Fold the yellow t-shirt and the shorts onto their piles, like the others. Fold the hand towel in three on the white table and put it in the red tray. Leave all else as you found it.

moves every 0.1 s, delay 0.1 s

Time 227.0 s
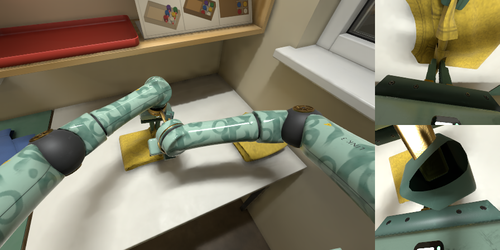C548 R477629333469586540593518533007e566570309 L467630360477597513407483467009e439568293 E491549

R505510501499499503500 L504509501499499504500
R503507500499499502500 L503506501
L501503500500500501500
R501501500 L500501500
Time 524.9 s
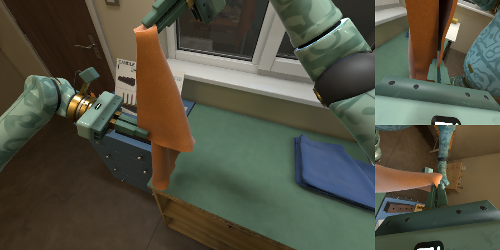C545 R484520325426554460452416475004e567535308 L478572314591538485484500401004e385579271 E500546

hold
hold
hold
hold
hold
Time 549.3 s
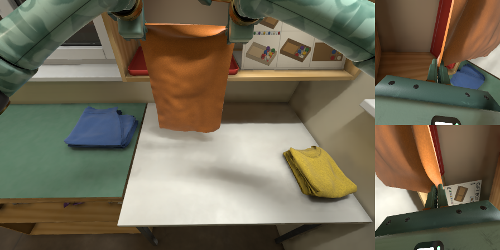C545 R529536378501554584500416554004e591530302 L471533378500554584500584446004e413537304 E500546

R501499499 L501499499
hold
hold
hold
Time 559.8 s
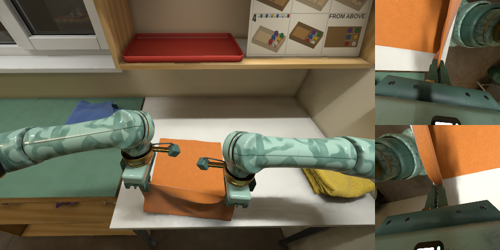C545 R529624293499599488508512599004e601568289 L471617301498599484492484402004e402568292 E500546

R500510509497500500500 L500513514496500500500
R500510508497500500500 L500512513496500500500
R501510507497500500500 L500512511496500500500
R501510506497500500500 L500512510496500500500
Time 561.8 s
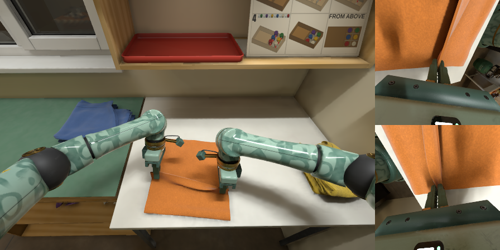C545 R530644309498597475508525597004e594577288 L472644322497591460492459409004e423579295 E500546

L500500500
L500499500500500500500
hold
hold
R500501499501500500500 L500500500
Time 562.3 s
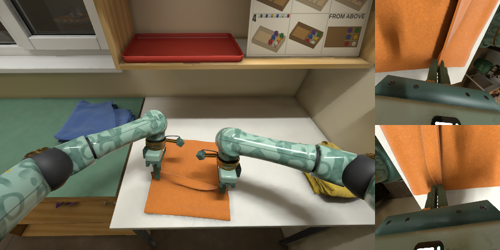C545 R530645309499597475508525597004e594578288 L473644323497591460492459409004e424580295 E500546

R500502499503500500500 L499500500501500500500
R500502499505500500500 L499501500502500500500
R500502499506500500500 L499501500503500500500
R500503500508500499500 L500501501504500500500
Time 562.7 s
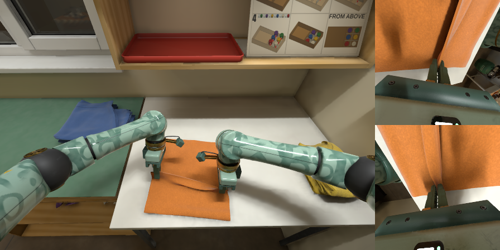C545 R530645309498598481508519598004e595578287 L472645323497592461492461408004e423580294 E500546

R500503501508500499500 L500501501505500500500
R500502501507500500500 L500501501506500500500
R500501502505500500517 L499501502507500500515
R501500503504500500500 L499500503508500500500
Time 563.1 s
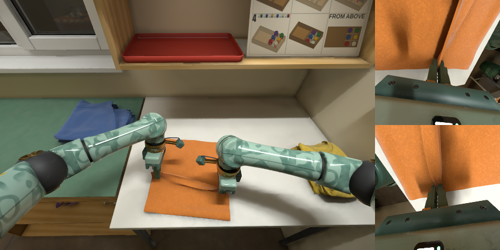C545 R530647310499600492508508599018e596579286 L472645324497595470492470405012e420581293 E500546

R500500504503500500513 L500500504508500499516
R500500505503500499500 L501500504508500499500
R500500505503500499511e498504498 L501500504508500499509
R500500506503500500500e499504498 L501500505507500499500
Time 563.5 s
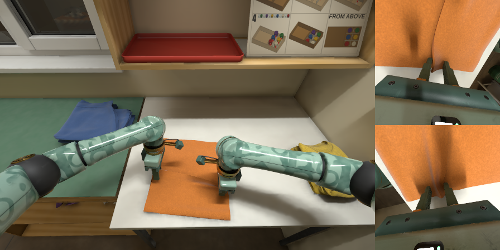C545 R530647312500600496508504600042e596580285 L473645325498598480492480402037e417581292 E500546

R500500506503500500506 L501500505507500500505
R500500506 L501500504507500500500
R499500506502500500500 L500500504506500500500e497505495
R499499506 L501500504504500499500
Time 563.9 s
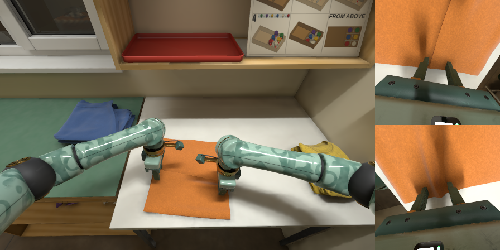C545 R530647315500600499508501600048e596581285 L473646328499600491492491401042e415583290 E500546

R499499505 L502500503503500499500
R499499506 L502500502
R498500505 L501500502502500500500
R498500505 L501500503
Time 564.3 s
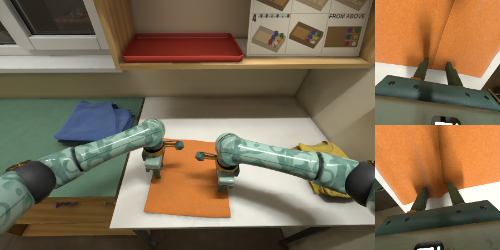C545 R530647317500600500508500600048e594580286 L474646329500600495492495400042e415584289 E500546

R498500505 L501500503502500500500
R498499505 L502500502
R497499505 L502500502502500500500
R498499505 L502500502
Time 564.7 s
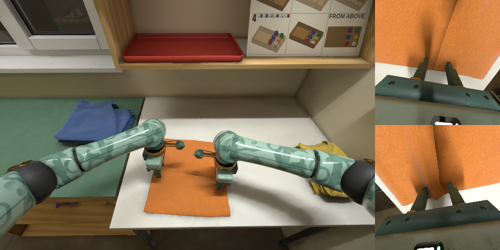C545 R529647319500600500508500600048e593580287 L474646330500600497492497400042e416584289 E500546

R498500505 L502499502502500500500
R498500505 L502499503
R498499505 L501500503
R498499506 L501500503501500500500
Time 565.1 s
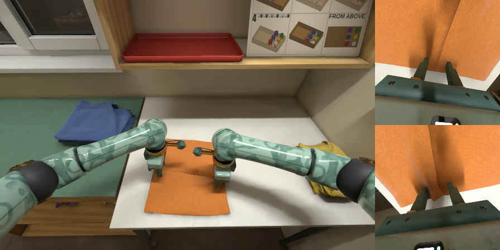C545 R528647321500600500508500600048e592580288 L475646331500600499492499400042e416584290 E500546

R498500506 L502499503
R498500505 L502499502
R498499505 L502500503
R498499505 L502500503
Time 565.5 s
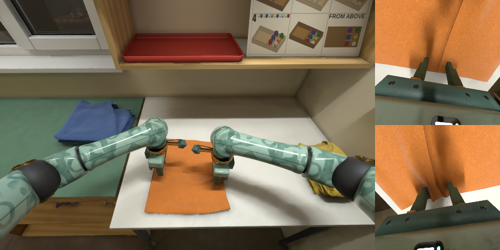C545 R527647324500600500508500600048e590580289 L476646333500600500491500400042e417584290 E500546

R498500505 L502499503
R498500505 L502499502
R498499505 L502500503
R499499505 L502500503
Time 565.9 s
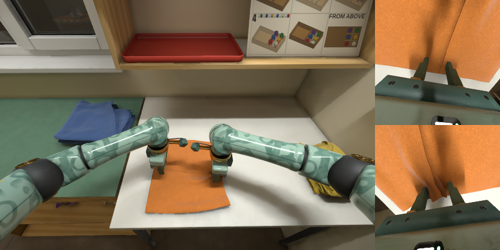C545 R526647326500600500508500600048e588580289 L477646334500600500492500400042e419584291 E500546

R499500505 L502499503
R498500505 L502499503
R498499505 L502500503
R498499504 L501500502
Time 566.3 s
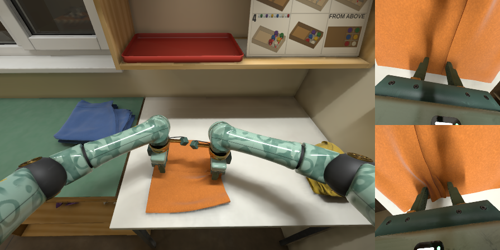C545 R525647329500600500508500600048e586580291 L477646336500600500492500400042e421584291 E500546

R499500503
L500499501
hold
hold
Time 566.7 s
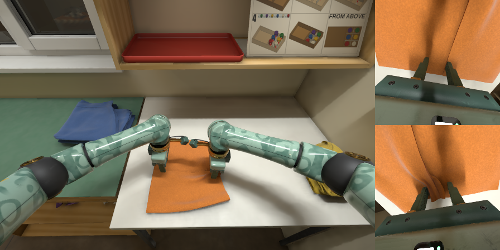C545 R525647330500600500508500600048e586580291 L478646336500600500492500400042e421583292 E500546

L500500499
R500498499 L500499499
R500494499 L500496499
R500489500 L500493500
R500485500 L500490500
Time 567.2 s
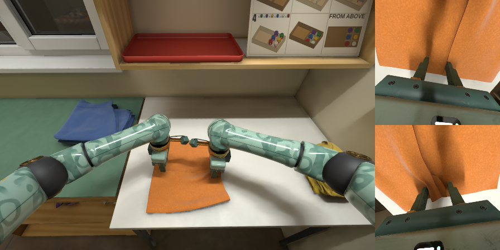C545 R525645329500600500508500600048e586579291 L478645336500600500491500400042e421583292 E500546

R500484499 L500488500
R501485498500500499500 L500488500
R501488497500500499495 L500490501
R501493494 L500492504
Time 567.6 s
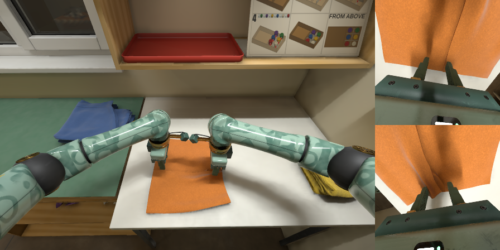C545 R526639329500600500508500600043e588576292 L478640337500600500492500400042e420581293 E500546

R502497488500500500495 L499494509
R504499483 L499495513
R505500479500500500495 L499495516
R505500478 L498496518
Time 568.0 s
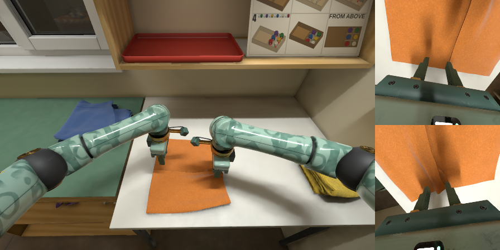C545 R527638324500600500508500600033e590575291 L477638341499600499491499400042e421579294 E500546

R505500480500500500497 L498497519
R504501483 L498499518
R503505484 L498500516
R503509486 L498501516
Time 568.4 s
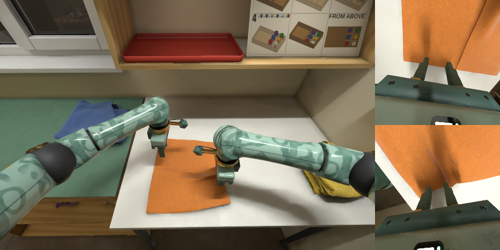C545 R528638316500600501508499600030e595576289 L477637349499600499491499400042e426577297 E500546

R503512487499500500497 L499501515501499499500
R502513490 L498501513
R502513492 L498502511
R501510494 L499502508
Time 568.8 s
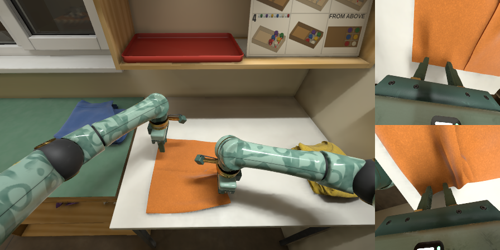C545 R530644310500600500508500600027e597579285 L476638356500600500492500400042e431575298 E500546

R501506496 L500500505
L500499502
hold
hold
R500500500
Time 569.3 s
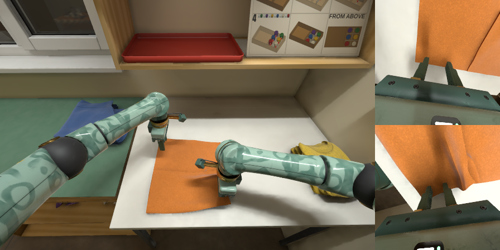C545 R530646309500600500508500600027e597580284 L476638357500600500492500400042e433575299 E500546

hold
R500501499
R500501499
R500501500
R500501500
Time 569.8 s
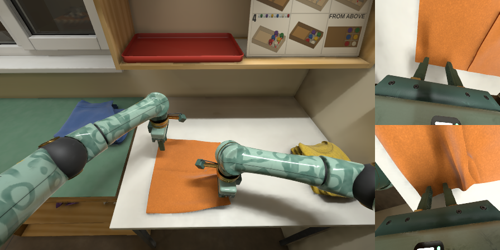C545 R530646309500600500508500600027e597580284 L476638357500600500492500400042e433575299 E500546

R500501498500500500497
R499501494501500500496
R499501491
R499501490500500500503
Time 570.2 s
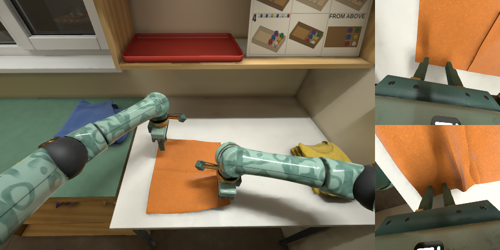C545 R530647308500600501508499600023e597581284 L476639357500600500492500400042e433575299 E500546

R499501490
R499501490
R499500490
R499501490
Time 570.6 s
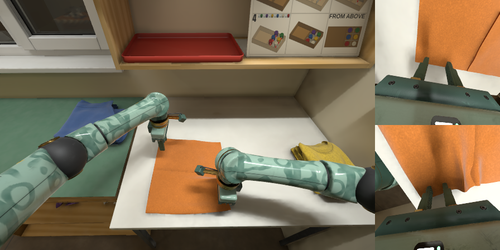C545 R529647304500600500508500600026e598581283 L476639357500600500492500400042e433575299 E500546

R499501490
R499500490
R499501490
R499501490
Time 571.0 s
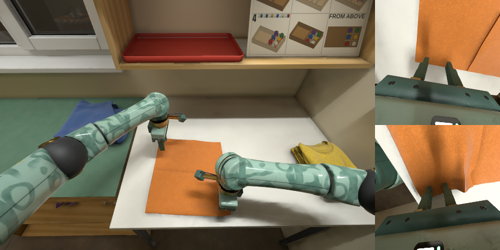C545 R529647300500600500509499600026e598582282 L476639357500600500492500400042e433575299 E500546

R499500490
R499500490
R499501490
R499501490
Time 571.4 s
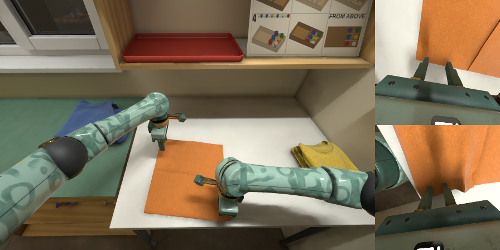C545 R528647296500600500509499600026e599583281 L476639357500600500492500400042e433575299 E500546

R499501491
hold
hold
hold
